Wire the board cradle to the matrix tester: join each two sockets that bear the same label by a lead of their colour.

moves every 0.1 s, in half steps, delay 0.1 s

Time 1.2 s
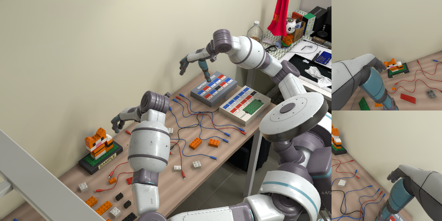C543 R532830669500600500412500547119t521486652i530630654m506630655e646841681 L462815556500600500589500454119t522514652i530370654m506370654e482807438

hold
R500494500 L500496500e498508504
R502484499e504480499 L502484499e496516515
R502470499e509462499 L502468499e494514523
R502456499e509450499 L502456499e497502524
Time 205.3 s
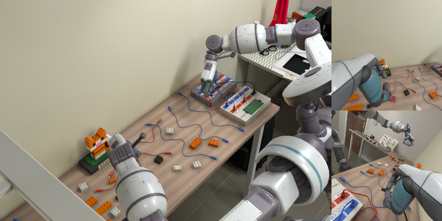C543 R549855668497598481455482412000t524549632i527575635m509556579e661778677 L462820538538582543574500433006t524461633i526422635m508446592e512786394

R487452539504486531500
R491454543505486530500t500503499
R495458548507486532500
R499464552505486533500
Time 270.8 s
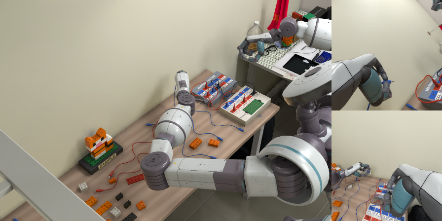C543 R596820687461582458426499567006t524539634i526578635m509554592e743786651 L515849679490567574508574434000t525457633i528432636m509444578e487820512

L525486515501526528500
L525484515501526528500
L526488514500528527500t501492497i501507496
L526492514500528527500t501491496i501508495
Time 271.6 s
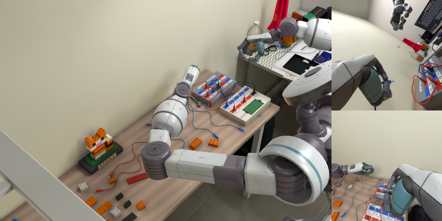C543 R596821687461582458426499567006t524539634i526578635m509554592e743786651 L526845685493562578452567443000t525457633i527432636m509444578e488813520

L527500516501528528500
L526502517501528528500
L526508517500526527500
L527508516498526528500
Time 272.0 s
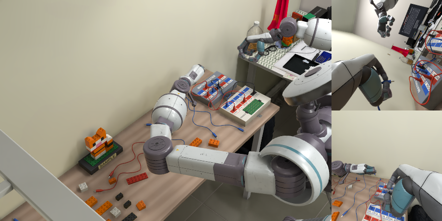C543 R596820687461582458426500567006t524539634i526578635m509554592e743786651 L532846689496560580429555455000t525457633i527432636m509444578e490812526

L526512514500526530500
L527514516501528528500e518504535
L523518514500528527500t500490496i502510495e519510534
L520518514500526527500
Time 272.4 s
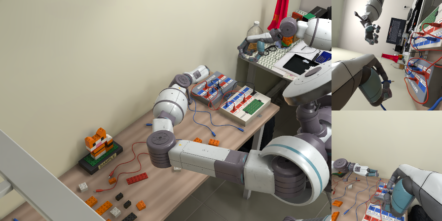C543 R596820687461582458426499567006t524539634i526578635m509554592e743786651 L538849692499559581412538471000t525457633i527432636m509444578e493813533

L518522514500526530500
L519524512500526530500
L514530509499522525500
L512538508500520521500t501491496i502509495
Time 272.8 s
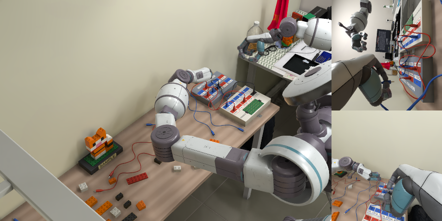C543 R596820687461582458426499567006t524539634i526578635m509554592e743786651 L542854694502559581402519489000t525457634i527432636m509444578e497812540

L507548505501514516500t500492496
L505554503500508508500t500493497i501507496
L501554501t500495498i500506497
L501548501
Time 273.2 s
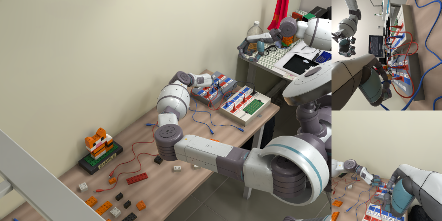C543 R596821687461582458426500567006t524539634i526578635m509554592e743786651 L543864695504559581401512496000t524457634i527432636m509444578e501817543

L500538500
L499524499m500500501
L499514499t500494498
hold
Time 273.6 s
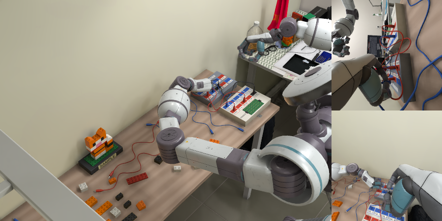C543 R596820687461582458426499567006t524539634i526578635m509554592e743786651 L543870695504559581401512496000t524457634i527432636m509444579e502821543

L500502500t501493497i502507496
Lt501492496i502508495
Lt501494498i501506497m500500499
hold
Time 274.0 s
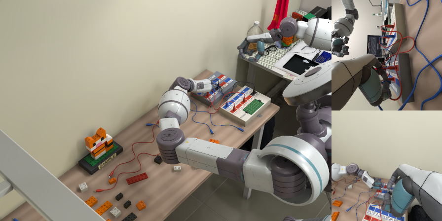C543 R596820687461582458426499567006t524539634i526578635m509554592e743786651 L543871695503559581401512496000t524457634i528432636m509444579e502821543

hold
L499504499499500501500
L496508496496500501500
L496512496494500500500t501494497m500500501
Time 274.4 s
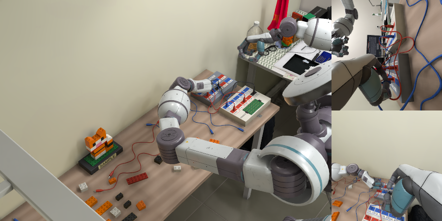C543 R596820687461582458426499567006t524539634i526578635m509554592e743786651 L543871694503560580401511495000t524457634i527432637m509444578e502820543

L497512497t501493497i502507496
L499512499t501492496i502508495
L497512500t501491496i502509495
L499508501t501490495i501510494
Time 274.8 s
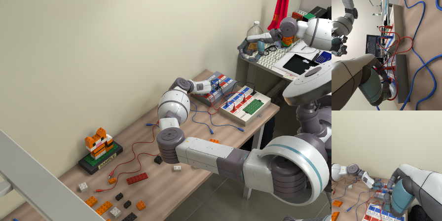C543 R596820687461582458426499567006t524539634i526578635m509554592e743786651 L542874694503561579401512495000t524457634i528432637m509444579e502821543

Lt501489495i501511494
hold
hold
Lt502485493i503515491
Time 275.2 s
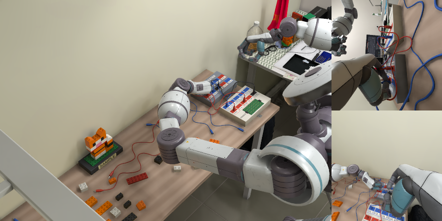C543 R596820687461582458426499567006t524539634i526578635m509554592e743786651 L542874694503561579401511495000t523456634i527432637m509444579e502821543

Lt503484492i504516490
L499504501
L499506501t503483491
L499508501
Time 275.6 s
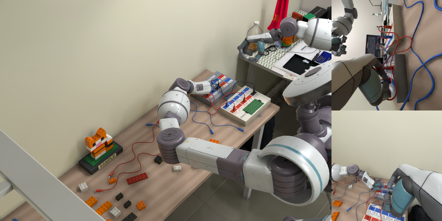C543 R596820687461582458426499567006t524539634i526578635m509554592e743786651 L542874694503561579401511495000t523456634i527432637m509444579e502821543

L499510501
L499512501
L499510501
L499508501
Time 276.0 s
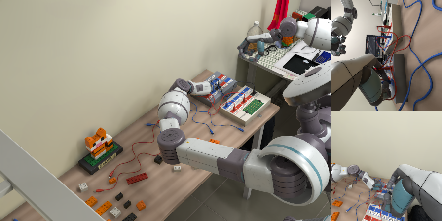C543 R596820687461582458426499567006t524539634i526578635m509554592e743786651 L542875694503561579401512495000t523456634i527432637m509444579e502822543

hold
hold
L499512501
L497516500
L497520500
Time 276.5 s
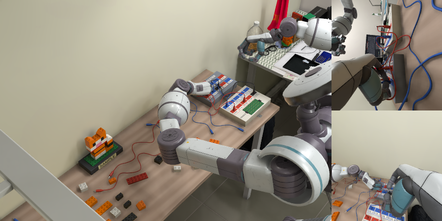C543 R596820687461582458426499567006t524539634i526578635m509554592e743786651 L542876694503561579401512495000t523456634i527432637m509444579e503822543

L497526500
L496528501
L496524501
hold
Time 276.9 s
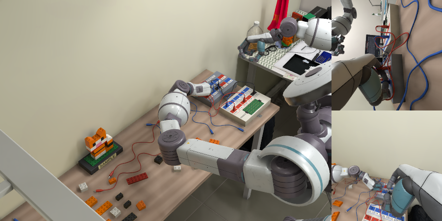C543 R596820687461582458426499567006t524539634i526578635m509554592e743786651 L542877694503561579401512495000t522455633i527431637m509444579e503823544

L497522500
hold
hold
hold
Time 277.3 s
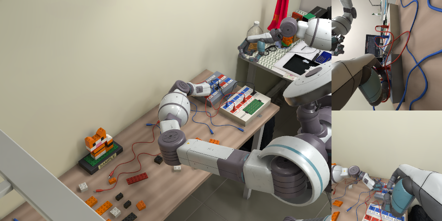C543 R596820687461582458426499567006t524539634i526578635m509554592e743786651 L542877694503561579401512495000t521455633i527431637m509444579e503823544

L497508500
L499498501t505485493
L499496501t504489495i503511492m500500503
L499496501t503498498i501500496m500502508
Lt502505500i499492498m500500510
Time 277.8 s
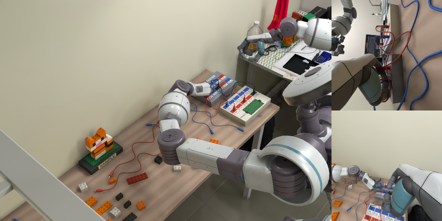C543 R596821687461582457426500567006t524539634i526578635m509554592e743786651 L542877694503562579401511495000t523455633i528431637m509445581e503822543

Lt501506500i499491499m500500508
Lt500506501i498492501m500500506
L500500500t500502500
Li499500500
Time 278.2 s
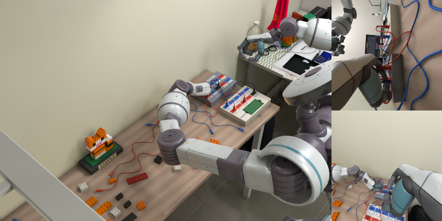C543 R596820687461582458426499567006t524539634i526578635m509554592e743786651 L542876694503561579401511495007t524461633i526421635m509446592e503823543

hold
Li500502500
Li500501500
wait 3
L500494503i500501500
L500486506t500498499i500503499m500500499
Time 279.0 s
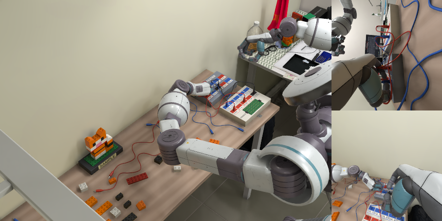C543 R596820687461582458426499567006t524539634i526578635m509554592e743786651 L542876694503561579401511495006t524461633i526423635m509446592e503822544

L500482508t500500501i500501500m500500501
L500484508t500497499i500503499m500500499
L501486507t500500501i500501501m500500501
L501490504t500497500i501504500
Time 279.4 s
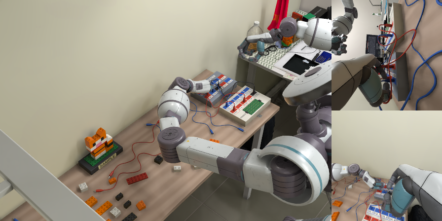C543 R596820687461582458426499567006t524539634i526578635m509554592e743786651 L542873696503561579401511495003t524459633i527425635m509446592e503820545

Lt500496501i501504501
Li501505500
Lt500496500i500505500
Lt500496500i500505500
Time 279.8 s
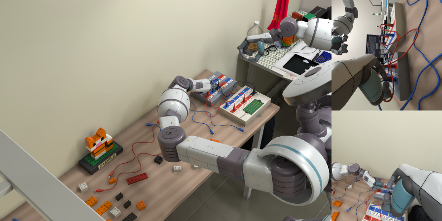C543 R596820687461582458426499567006t524539634i526578635m509554592e743786651 L542872696503561579401511495000t524455634i528431636m509446593e503820545

Lt500496500i500502500
Lt500499499i500502499
L499504501t501493496i502508496m500500497
L500508503t501489494i502512493m500501496
L499512501t502487493i503514492m500501496
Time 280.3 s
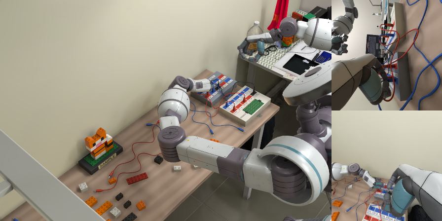C543 R596820687461582458426499567006t524539634i526578635m509554592e743786651 L542872696503561579401512495000t524453633i528433635m509446591e503820545

L499516501t502486493i503514492m500500496
L499520501m500500496
L497524500m500500496
L497526500m500500496
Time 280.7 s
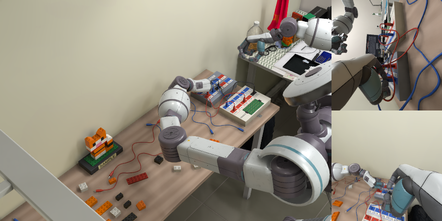C543 R596820687461582458426499567006t524539634i526578635m509554592e743786651 L542873696503561579401512495000t523452632i528434634m509446586e504821546

L496528501m500500496
hold
Lm500499497
hold
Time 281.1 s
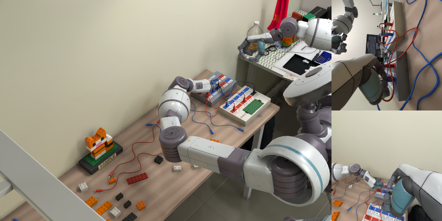C543 R596820687461582458426499567006t524539634i526578635m509554592e743786651 L542873696503561579401512495000t522451631i528433635m509446581e504821546

hold
L499510501m500499498
L499498501m500499499
L499498501t504493497i502508495m500500502
Lt503503500i500497499m500502508
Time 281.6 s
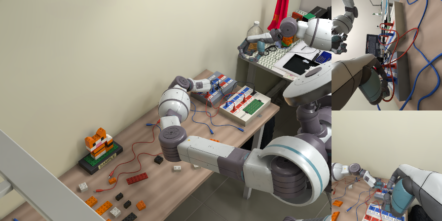C543 R596821687461582457426499567006t524539634i526578635m509554592e743786651 L542873697503562579401512495000t522451631i528434635m509445579e504820546

Lt502509502i498490500m500501509
Lt502510503i498489501m500500508
L500500500t501508502m499499507
Lt500503501i500497501
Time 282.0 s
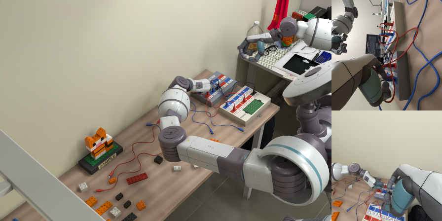C543 R596820687461582458426499567006t524539634i526578635m509554592e743786651 L542873697503561579401511495004t524459633i526423635m509446589e504821546

hold
Li500501500m500500501
hold
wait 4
L500496497
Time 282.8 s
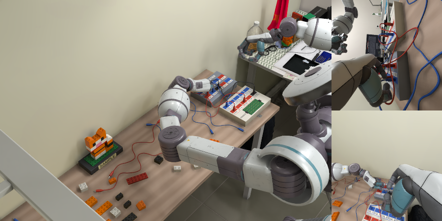C543 R596820687461582458426499567006t524539634i526578635m509554592e743786651 L542873697503561579401511495006t524461634i526423636m508446593e504820546

L500492492
L499486484
L498482477
L497470470
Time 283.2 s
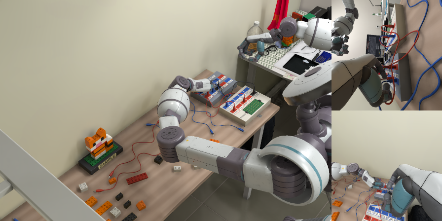C543 R596820687461582457426499567006t524539634i526578635m509554592e743786651 L542870694503561579401511495006t524461634i526423636m508446593e501818543

L498458464
L494446457499498496500
L490442453500496492500
L480442448501490483500
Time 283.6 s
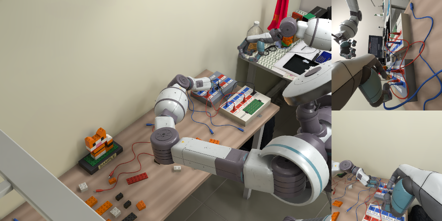C543 R596820687461582457426499567006t524539634i526578635m509554592e743786651 L540860685503561579401514493006t524461634i526423636m508446593e494812534

Rt500499500i500501500 L475448442503486476500
R495506494500496500500 L469454442503484473500
R488514487500492500500 L469460442502482472500
R480524475499486499500 L466466439500480470500
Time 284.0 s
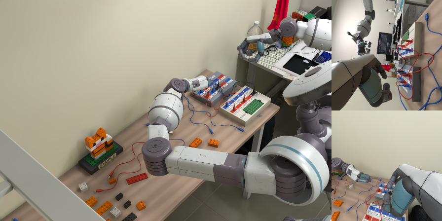C543 R595822686462582457424499565007t524539634i526578635m509554592e743787652 L535849673504560580407531481006t524461634i526423636m508446593e487812517

R471534462497480500500 L464468436499478469500
R458544447497474500500 L461472433499478469500
R450550438497470500500 L463476431497478470500
R444552432497466500500 L463478431496478469500
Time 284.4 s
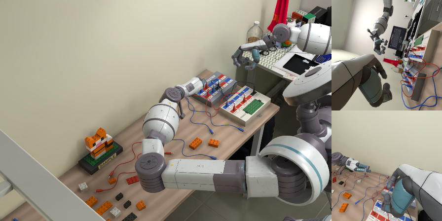C543 R587830675471581449414500550008t524539634i526578635m509554592e735794657 L527843659504560580420550466006t524461634i526423636m508446593e482813498

R444552429496464501500e439552534 L463478431496478469500
R444550429496466501500 L462482434496478471500
R444548429496466501500 L464484436494478473500
R446550431499466501500 L467484436494478473500
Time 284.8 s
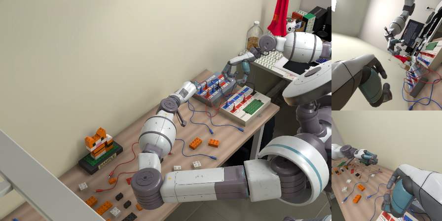C543 R576841660484579441404501527008t524539634i526578635m509554592e721806664 L519839645504562578439564452006t524461634i526423636m508446593e480812480

R447552435499468501500 L465484434493476471500
R448554436497468500500 L464484433493476471500
R448558433496466501500e417558515 L464484433493476474500
R450564435496466501500e413556511 L465488434493476474500
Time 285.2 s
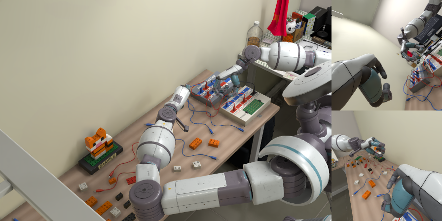C543 R566853646499578438400501503008t524539634i526578635m509554592e705819668 L512836630503566575463571440006t524461634i526423636m508446593e480807464

R451568439497466500500 L466488439493476474500
R456574448497468500500 L465490437491476475500
R464576457499472501500 L465488434491476475500
R475570469499478501500 L464486433493476474500
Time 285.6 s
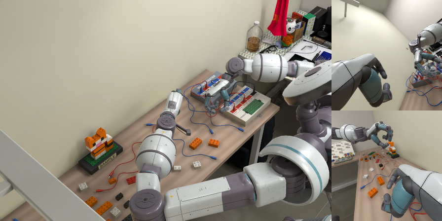C543 R557868634513577437402500480008t524539634i526578635m509554592e687831668 L504833617502569572488572431006t524461634i526423636m508446593e482799449

R484562479500484500500 L464488433492474473500
R493554490e479520495 L464490433490474474500
R499546496500498500500e493512495 L465488434490474477500
R500532500 L467490436490474477500
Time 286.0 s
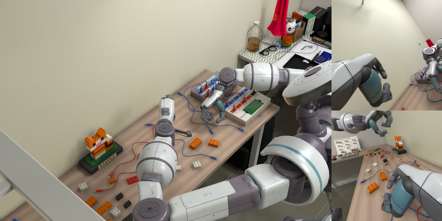C543 R555880631518576438404500472008t524539634i526578635m509554592e682837666 L497831602502573568515567428006t524461634i526423636m508446593e486791435

R500520500 L467490436491474478500
R500510500 L467492436493474477500e527468443
L465490434491474475500
L462490434491474475500
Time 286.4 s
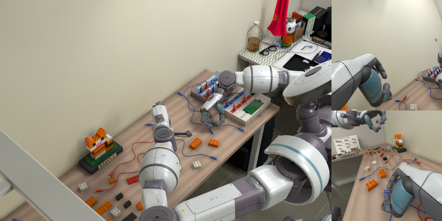C543 R555882631517576438404499472008t524539634i526578635m509554592e682838665 L489829589503576565540559430006t524461634i526423636m508446593e492784422

L463492431490472477500
L463490431490472477500
L464490433491472475500
L465492437493472477500
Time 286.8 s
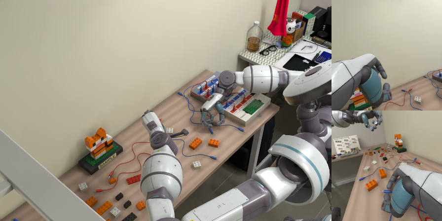C543 R555883631517576438404500473008t524539634i526578635m509554592e682838665 L482827574504579561563545437006t524461634i526423636m508446593e499783410

L465492437494474478500
L464490436493474477500
L462490434493472477500
L464488433493472477500
